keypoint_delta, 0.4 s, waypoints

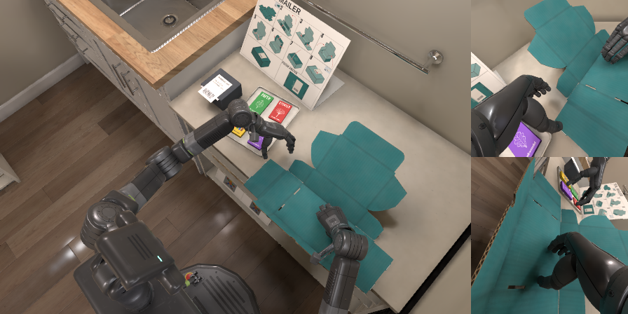R 207 1180 332, 23 97 9, -44 2 90, 64, tips 15 7 124, 20 85 125, 4 87 126, -13 87 122, -28 89 109. L 52 1132 585, 8 94 -33, -97 0 -25, 75, tips 15 -2 125, 21 -92 125, 4 -92 125, -13 -92 122, -27 -93 108. Base. Camera 1979, -8 89 45, 100 9 0

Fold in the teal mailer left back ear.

R500511501503499490500504498t500500500i502503501m500500500r500500500l500500500 L502501501506501500497500500t500499500m500500500r500500500l500500500 B500500500
